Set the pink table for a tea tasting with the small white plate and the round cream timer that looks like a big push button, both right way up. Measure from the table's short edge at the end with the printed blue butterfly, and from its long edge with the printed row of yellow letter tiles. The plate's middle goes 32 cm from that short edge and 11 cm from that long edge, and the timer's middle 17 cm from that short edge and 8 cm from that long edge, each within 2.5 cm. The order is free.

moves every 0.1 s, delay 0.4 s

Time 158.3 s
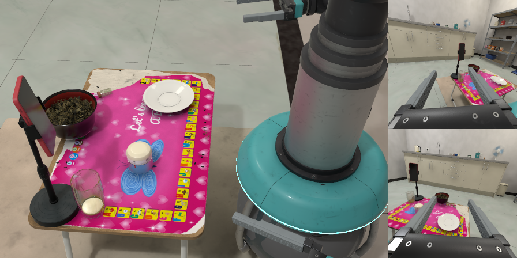C544 R529634495401506489489497599080e613583459 L509627324414506550548480585080e590578334

hold
R500503500 L500502500
R500509500e500509500 L500509500e500509500
R500517500e500518500 L500518500e500518500
R500523500e499523500 L500524500e498523500
R500526500e498523501 L500526500e496523500
R500525500e498523501 L500525500e497523500
R500522500e500521500 L500522500e499522500
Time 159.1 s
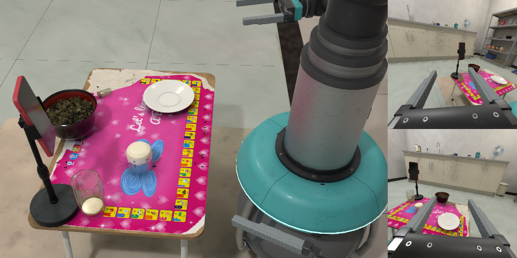C544 R529638495401506489489497599080e612587459 L509632324414506550548480585080e589582334

R500520500e501520500 L500520500e501521500
R500516500e503518499 L500516500e505518500
R500510500e504513498 L500510500e507513500
hold
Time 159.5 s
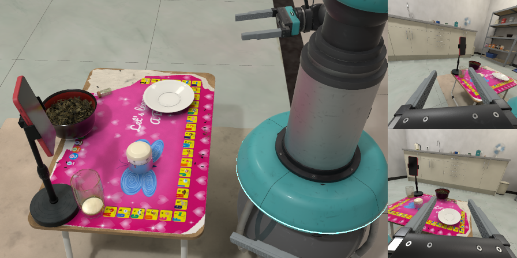C544 R529649495401506489489497599080e612597460 L509642324414506550548480585080e588592334

hold
hold
hold
hold
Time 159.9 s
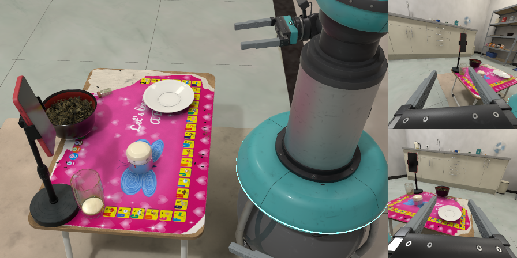C544 R529653495401506489489497599080e613603459 L509647324414506550548480585080e590597334

L500500500
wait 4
R500501500499500500460
R497504499495502499460
R495507499491504498460
R493511499488505497464
R492513499485506496500
